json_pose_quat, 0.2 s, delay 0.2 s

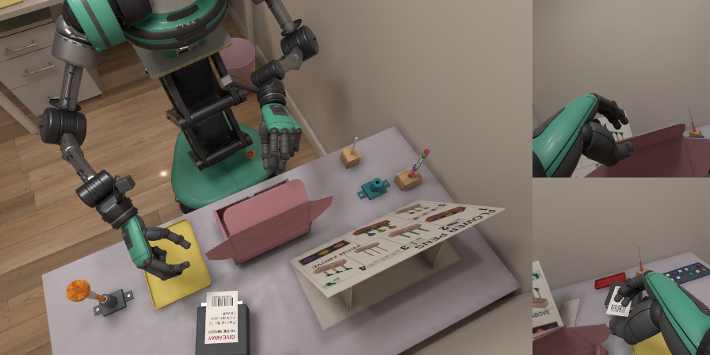R 643 -281 219, 40 66 -64, 85 -53 -1, 28, tips 15 25 124, 24 68 125, 6 69 125, -10 40 66, -21 39 60. L 593 -29 298, 59 -49 -64, -74 -2 -67, 28, tips 15 -25 124, 24 -68 125, 6 -68 125, -10 -40 66, -21 -39 60. Camera 924 -206 950, -42 21 -88, 51 86 -4
{"right": {"position": [0.643, -0.281, 0.219], "rotation": [0.210, -0.793, -0.439, -0.367], "gripper": 0.028, "thumb": [0.015, 0.025, 0.124], "index": [0.024, 0.068, 0.125], "middle": [0.006, 0.069, 0.125], "ring": [-0.010, 0.040, 0.066], "little": [-0.021, 0.039, 0.060]}, "left": {"position": [0.593, -0.029, 0.298], "rotation": [0.079, -0.578, 0.697, -0.417], "gripper": 0.028, "thumb": [0.015, -0.025, 0.124], "index": [0.024, -0.068, 0.125], "middle": [0.006, -0.068, 0.125], "ring": [-0.010, -0.040, 0.066], "little": [-0.021, -0.039, 0.060]}}

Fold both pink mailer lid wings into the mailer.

{"right": {"position": [0.645, -0.271, 0.209], "rotation": [0.211, -0.794, -0.435, -0.370]}, "left": {"position": [0.621, 0.073, 0.275], "rotation": [-0.100, -0.702, 0.598, -0.373], "gripper": 0.027, "thumb": [0.015, -0.026, 0.124], "ring": [-0.010, -0.041, 0.066], "little": [-0.021, -0.039, 0.059]}}
